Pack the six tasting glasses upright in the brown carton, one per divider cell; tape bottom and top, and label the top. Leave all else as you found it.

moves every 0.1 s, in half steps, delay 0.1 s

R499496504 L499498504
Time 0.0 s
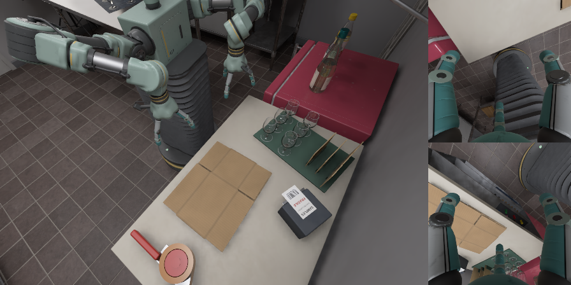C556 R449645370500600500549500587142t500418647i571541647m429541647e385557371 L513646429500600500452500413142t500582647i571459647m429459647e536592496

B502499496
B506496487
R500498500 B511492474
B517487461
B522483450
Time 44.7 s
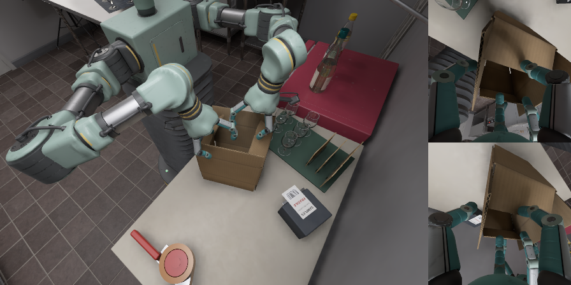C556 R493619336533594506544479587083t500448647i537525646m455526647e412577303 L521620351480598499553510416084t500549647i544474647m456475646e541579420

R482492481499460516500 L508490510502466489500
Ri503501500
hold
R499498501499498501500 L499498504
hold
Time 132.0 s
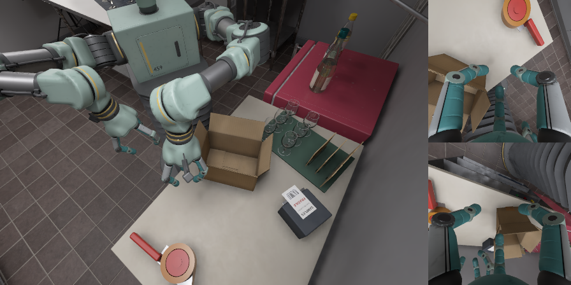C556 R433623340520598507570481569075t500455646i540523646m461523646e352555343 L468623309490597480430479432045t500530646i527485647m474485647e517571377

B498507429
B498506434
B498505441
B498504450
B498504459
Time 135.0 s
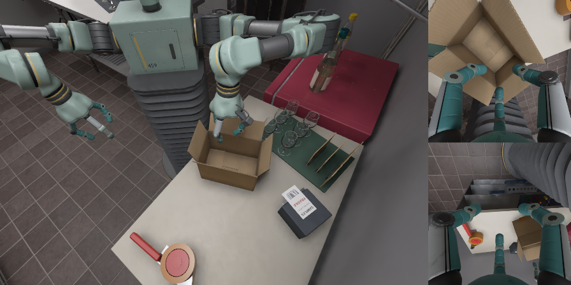C556 R399623351521598499590481540075t500455646i540523646m461523646e324555382 L504623347494599487458486411052t500534647i529483647m471483647e565572389

L657498577506460500500
L657498577508460500500
L657498577508460500500
L655502576508458500500
L654508575507456498500
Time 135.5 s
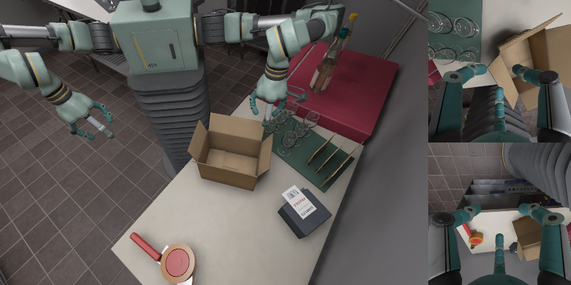C556 R399623351521598499590481540075t500455646i540523646m461523646e324555382 L538623363496599490486490402052t500534647i529483647m471483647e581579419

L652524573507454498500
L651540572508452500500
L646556571508450500500
L645564569510448498500
L642570569510448498500
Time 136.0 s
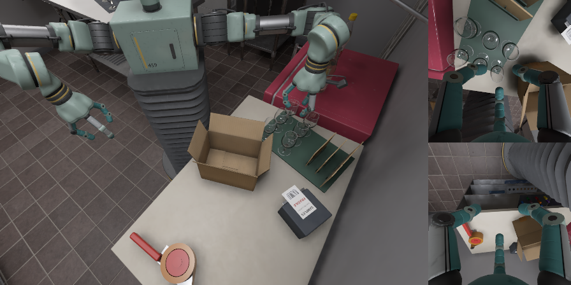C556 R399623351521598499590481540075t500455646i540523646m461523646e324555382 L569631377498600495520495402052t500534647i529483647m471483647e586591444

L635572566508450497500e493534558
L604582551507460498500e492534547
L568584535504474498500e494528530
L534562520e497516516
hold
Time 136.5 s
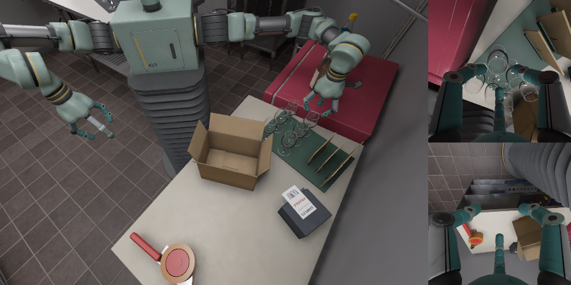C556 R400623351521598499590481540075t500455646i540523646m461523646e324555382 L593648388499600500547500412052t500534647i529483647m471483647e585599457

L500508503500498497500
hold
hold
hold
L497510503
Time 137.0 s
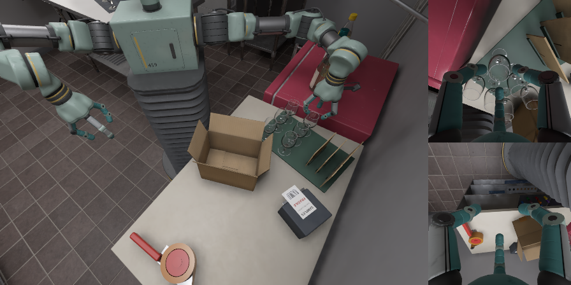C556 R399623351521598499590481540075t500455646i540523646m461523646e324555382 L594650388500600500548500412052t500534647i529483647m471483647e585600458

L497522503
L494528503
L496526502
L497518503
L497512503
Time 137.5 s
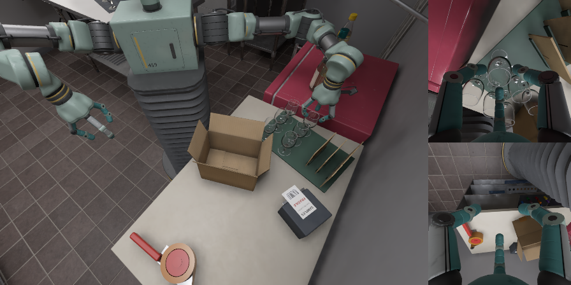C556 R399623351521598499590481540075t500455646i540523646m461523646e324555382 L593655389500600500548500412052t500534647i529483647m471483647e584600458

hold
hold
hold
L499496501
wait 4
L494496500
L493496499
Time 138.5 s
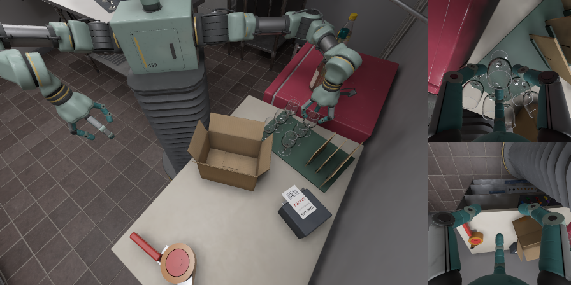C556 R399623351521598499590481540075t500455646i540523646m461523646e324555382 L593657389500600500548500412052t500534647i529483647m471483647e584601459

hold
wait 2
Lt500499500i498501500m502502500
Lt500495500i496503500m505503500
Li496503500
Lt500495500i496503500m505503500
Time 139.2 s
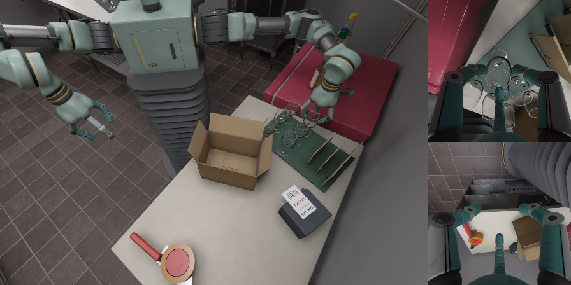C556 R399623351521598499590481540075t500455646i540523646m461523646e324555382 L593657388500600500548500412049t500533646i528484647m473484647e584600458

Lt500495500i495503500m501501500
Lt500495500i500500499
Lt500498499i496501498m504502498
Lt500496498i492504497m510505496
Lt500494497i488507496m513507495
Lt500492497i488507496m513507495
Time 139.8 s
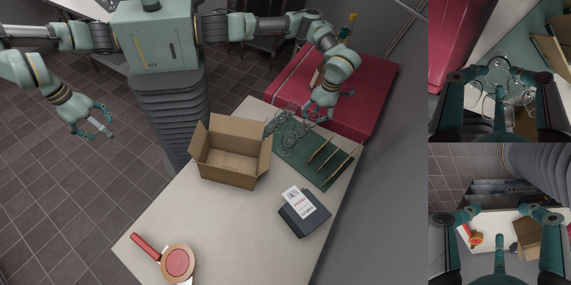C556 R399623351521598499590481540075t500455646i540523646m461523646e324555382 L593657388500600500548500412041t500528646i526485646m475486647e584600458

hold
L497494503
L497492503
L497466503
L499432501
L499402501
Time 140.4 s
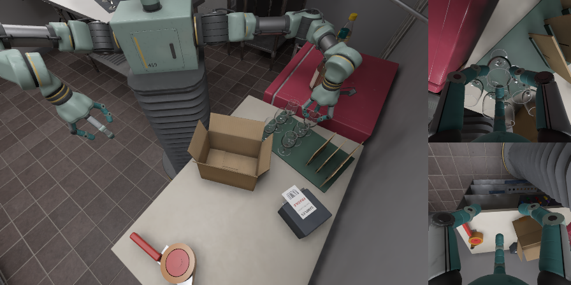C556 R399623351521598499590481540075t500455646i540523646m461523646e324555382 L593654388500600500548500413040t500527646i525486646m476486646e584600458

L496388502
L496386502
L496386502
L485388492
L468394479
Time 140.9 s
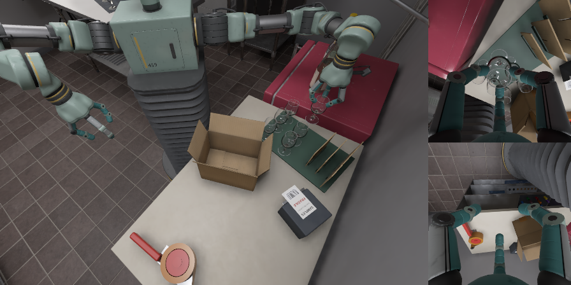C556 R399623351521598499590481540075t500455646i540523646m461523646e324555382 L593632388500600500548500412040t500527646i525486646m476486646e585596456

L443406459
L421418439
L404426427
L397430423
L396432422e485440400
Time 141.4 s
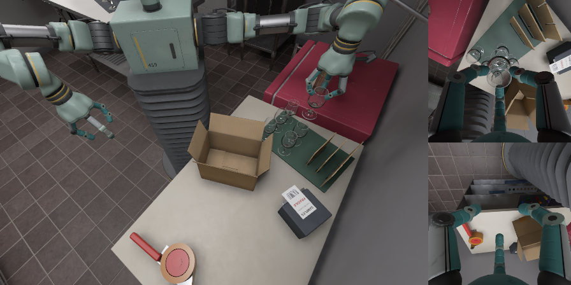C556 R399623351521598499590481540075t500455646i540523646m461523646e324555382 L579614378500600500548500412040t500527646i525486646m476486646e586589442

L396432424e478430402
L392440426e473430405
L386452426e467436405
L379470428e461444403
L375484430e457452404
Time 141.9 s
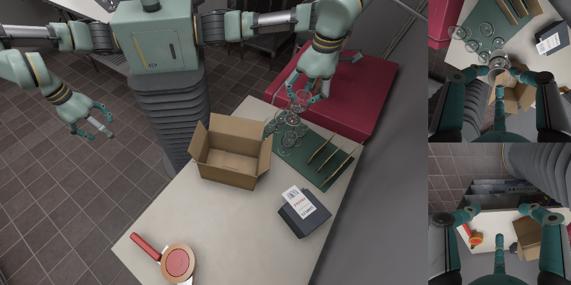C556 R399623351521598499590481540075t500455646i540523646m461523646e324555382 L557603361501600500548500412040t500527646i525486646m476486646e581576422

L372492433
L372496433
L372498433
L372498433
L386512435
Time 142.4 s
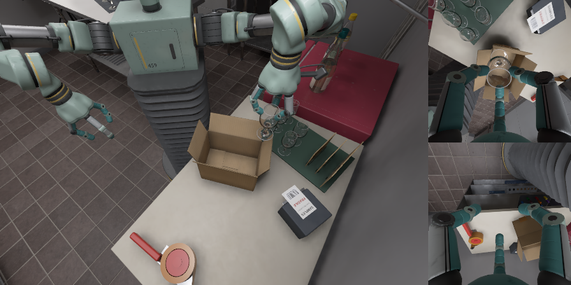C556 R399623351521598499590481540075t500455646i540523646m461523646e324555382 L531602346501600500548500412040t500527646i525486646m476486646e571568401

L409532439
L448558450
L488580462
L518592471
L531598477
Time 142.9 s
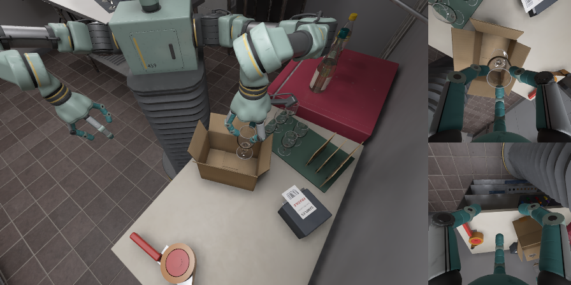C556 R399623351521598499590481540075t500455646i540523646m461523646e324555382 L517612335501600500548500412040t500527646i525486646m476486646e561572386

L528576484
L515544492
hold
hold
hold
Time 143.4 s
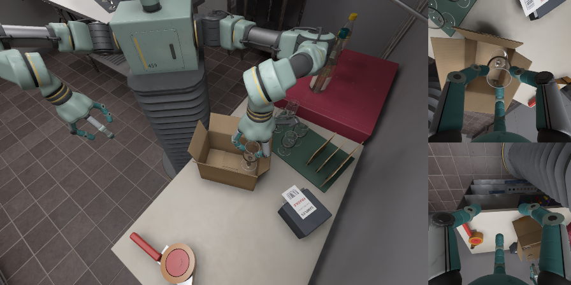C556 R399623351521598499590481540075t500455646i540523646m461523646e324555382 L521624332500600500548500412040t500527646i525486646m476486646e564581386

hold
hold
Lt500492497i488506496m512505496
L500498503
L500498503
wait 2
L500508503
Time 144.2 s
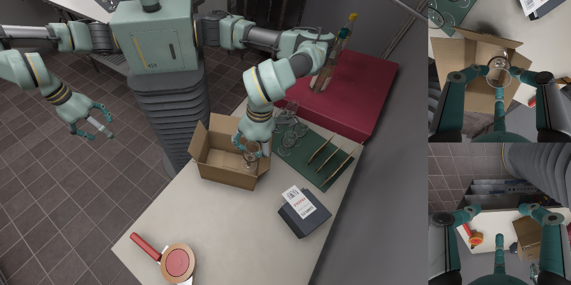C556 R399623351521598499590481540075t500455646i540523646m461523646e324555382 L521624332500600500548500412040t500527646i525486646m476486646e564581386

L501518501501500501500
L501530501
L501538501
L500548503
L499556504
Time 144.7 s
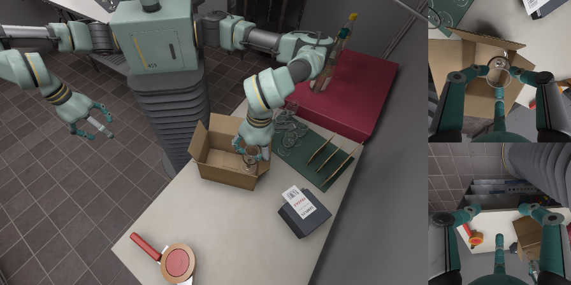C556 R399623351521598499590481540075t500455646i540523646m461523646e324555382 L521630332500600501548501412040t500527646i525486646m476486646e564584386

L499568504
L500576503
L497580503
L496574504
L493564505
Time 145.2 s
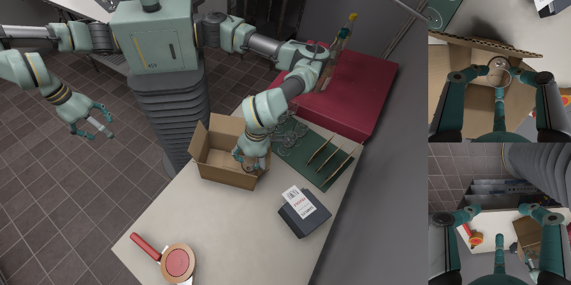C556 R399623351521598499590481540075t500455646i540523646m461523646e324555382 L521645332500600501548501412040t500527646i525486646m476486646e565593386

L493554505
L494542503
L497530503
L499518501
L500512503
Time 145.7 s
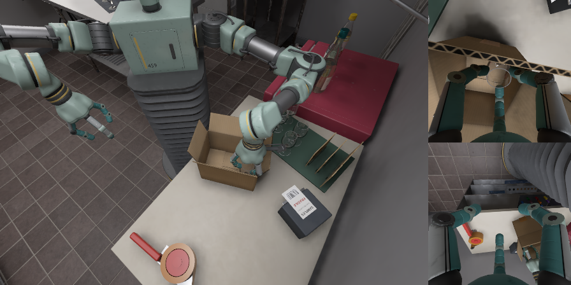C556 R399623351521598499590481540075t500455646i540523646m461523646e324555382 L520656332500600501548501412040t500527646i525486646m476486646e565599386

L500506503
hold
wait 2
Lt500494498i490504497m509505497
L500494503t500498499i497502499m503502499
L500470503t500501500i501500500m499500500
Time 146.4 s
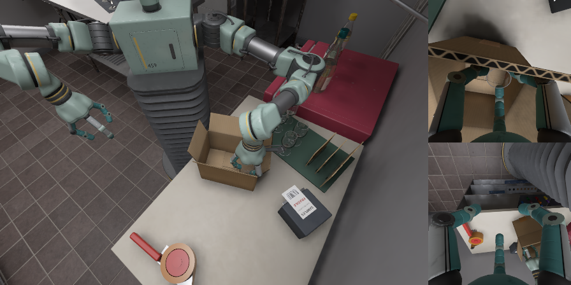C556 R399623351521598499590481540075t500455646i540523646m461523646e324555382 L520657332500600501548501412040t500527646i525486646m476486647e565600387

L497438503t500502500i502499500m498499500
L492404509t500503500i503498500m497498500
L487386518t500504500i503498500m497498500
L493378531500506500500m497498500
L508382545500516500500t500503501i501499500
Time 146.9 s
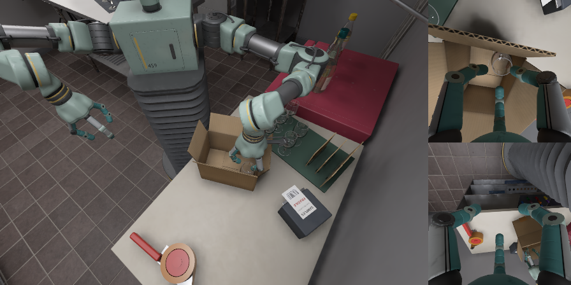C556 R399623351521598499590481540075t500455646i540523646m461523646e324555382 L519644333500600501548501412047t500531646i528484647m473484647e565593386

L550414564500536500500
L593450579500556500500
L626480590500568500500
L639494594500572500500
L641508595500572500500
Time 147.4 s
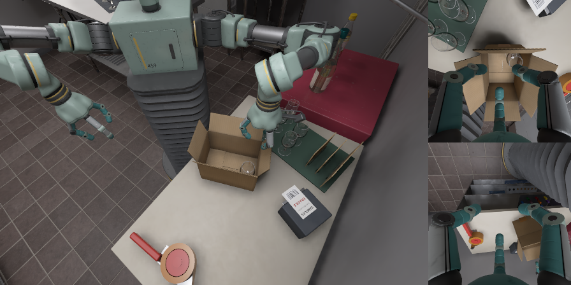C556 R399623351521598499589481540075t500455646i540523646m461523646e324555382 L531628345500600500523500403051t500534647i529483647m471483647e574583400

L639520594501570499500
L635536590501566499500
L632548587501562499500
L627558586500558500500
L620564582500554500500
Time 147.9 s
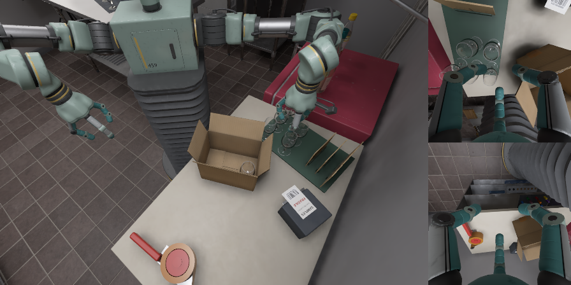C556 R399623351521598499590481540075t500455646i540523646m461523646e324555382 L561634364500600500475500403051t500534647i529483647m471483647e584587429

L592576565500542500500
L560580544499528499500
L528560523
hold
L500508503
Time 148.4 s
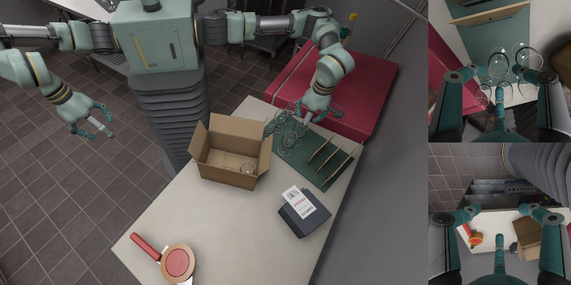C556 R400623351521598499590481540075t500455646i540523646m461523646e324555382 L579649376499600500449500414051t500534647i529483647m471483647e586593446

hold
hold
hold
hold
hold
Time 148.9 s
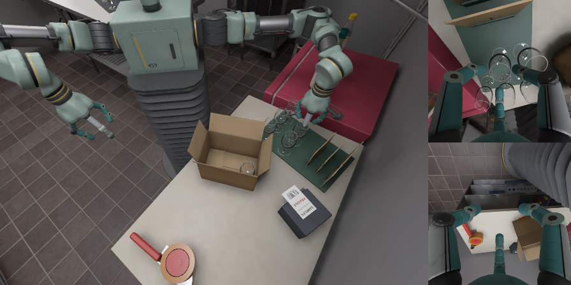C556 R399623351521598499590481540075t500455646i540523646m461523646e324555382 L579650376500600500449500414051t500534647i529483647m471483647e586593447

L497496500
hold
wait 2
L496508502
L494520503
L494528503
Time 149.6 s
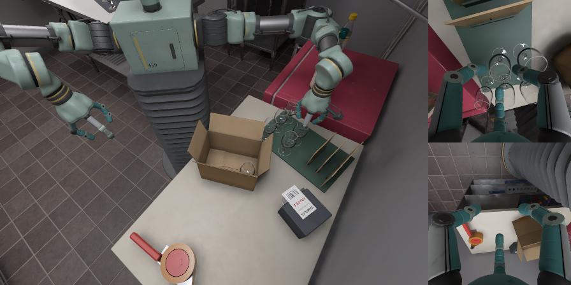C556 R399623351521598499590481540075t500455646i540523646m461523646e324555382 L579651376500600500449499414051t500534647i529483647m471483647e586593446

L496526502
L497520503
L497512503
hold
hold
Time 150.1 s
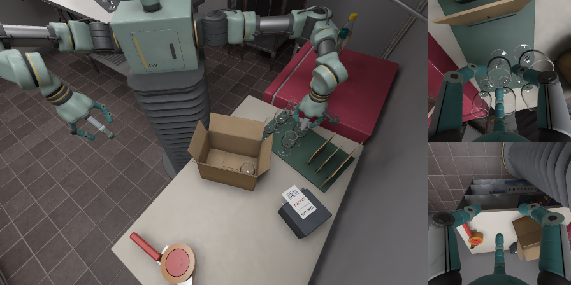C556 R399623351521598499590481540075t500455646i540523646m461523646e324555382 L579656376500600500449500414051t500534647i529483647m471483647e586594446

hold
Lt500495500i496502500m504503500
Lt500494500m505503500
Lt500494500i496503500
Lt500494500i496503500m505503500
Lt500498499i499501499m502501499
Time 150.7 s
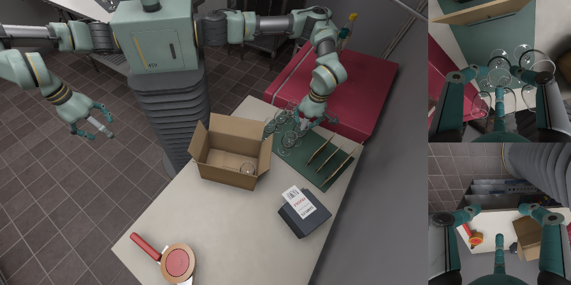C556 R399623351521598499590481540075t500455646i540523646m461523646e324555382 L579657376500600500449500414043t500529647i526485647m474485647e586594446

Lt500496498i495503498m506504498
L499498501t500493497i490505496m510506496
Lt500490497i488507496m512507495
Lt500491497
Li489506496
hold
L499494501
L499486501
L499456501
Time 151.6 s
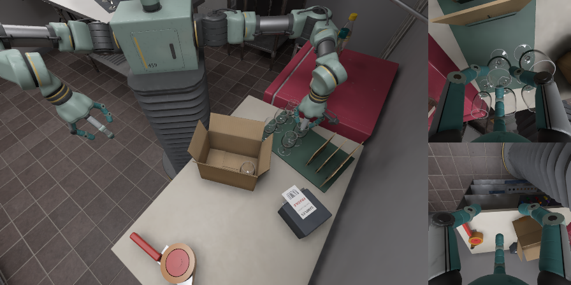C556 R399623351521598499590481540075t500455646i540523646m461523646e324555382 L579657376500600500449500414040t500527647i525486646m476486647e586594446

L497420503
L497394503
L496384502
L496382502
L492382500
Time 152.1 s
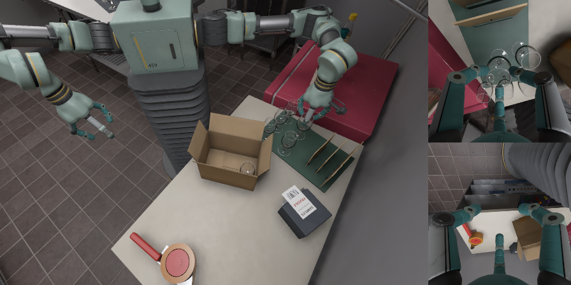C556 R399623351521598499590481540075t500455646i540523646m461523646e324555382 L579642376500600499449499414040t500527647i525486646m476486647e586592446

L471388496
L444396490
L411408485
L389418480e491462427
L373424477e486448420
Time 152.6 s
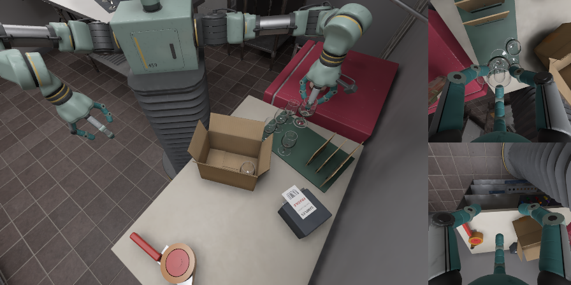C556 R400623351521598499590481540075t500455646i540523646m461523646e324555382 L572620374500600499449499414040t500527647i525486646m476486647e586588438

L369428475e482440419
L367432474e473432411
L367438474e466434407
L364452468e460444399
L362468461e450460385
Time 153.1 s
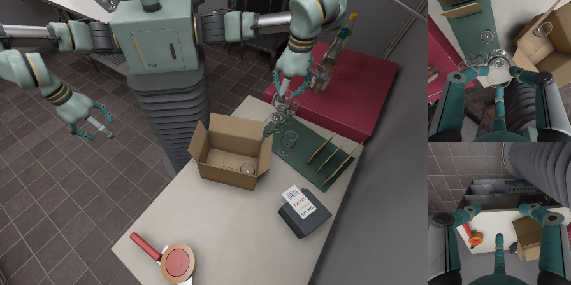C556 R399623351521598499590481540075t500455646i540523646m461523646e324555382 L545606369500600499449500414040t500527647i525486646m476486647e581576421

L360482454
L359492450501500501500
L359496450
L360500452
L371516461
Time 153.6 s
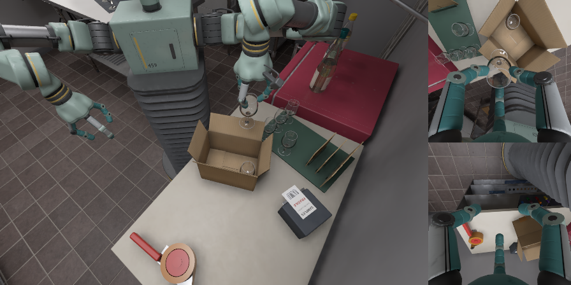C556 R399623351521598499590481540075t500455646i540523646m461523646e324555382 L516602359501600500449500414040t500527647i525486646m476486647e569570396

L387536476
L415564496
L441584514
L460598526
L469596528
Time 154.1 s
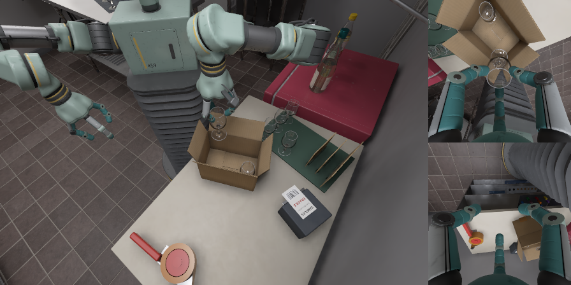C556 R399623351521598499590481540075t500455646i540523646m461523646e324555382 L494611354501600500449501414040t500527647i525486646m476486647e556575379

L480568522
hold
hold
L499500504
L500498503
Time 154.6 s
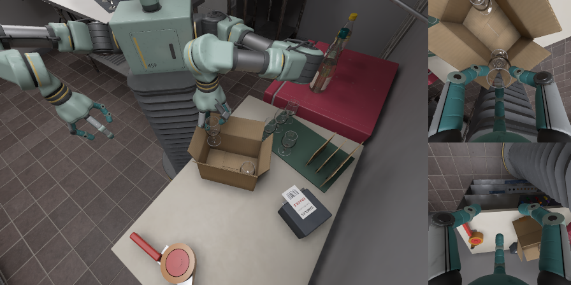C556 R399623351521598499590481540075t500455646i540523646m461523646e324555382 L490624358500600500449500414040t500527647i525486646m476486647e555585376

hold
hold
hold
L503498503
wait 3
L499508501
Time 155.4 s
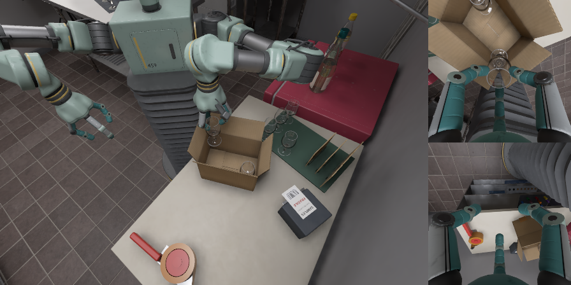C556 R399623351521598499590481540075t500455646i540523646m461523646e324555382 L490624358500600500449500414040t500527647i525486646m476486647e555585376

L499520501e498526496
L499532501e498534496
L499538501e501534499
L500546503
L500556503
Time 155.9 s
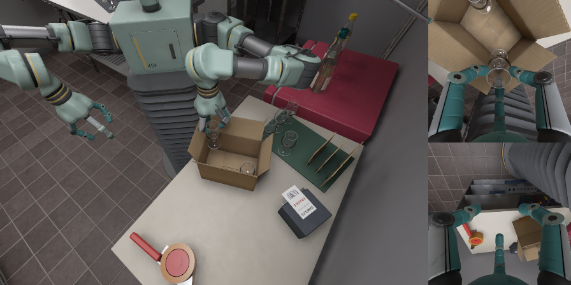C556 R399623351521598499590481540075t500455646i540523646m461523646e324555382 L490630358500600500449500414040t500527647i525486646m476486647e555590376

L500568503
L500578503
L503580503
L503574503
L504564501
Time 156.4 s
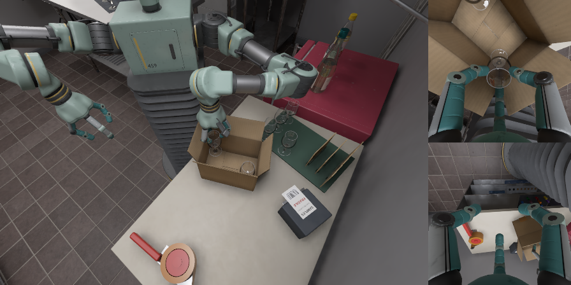C556 R399623351521598499590481540075t500455646i540523646m461523646e324555382 L490645358500600500449500414040t500527647i525486646m476486647e556599377

L504554501
L504542501i488505496m511507496
L503530503
L501520501
L500514503
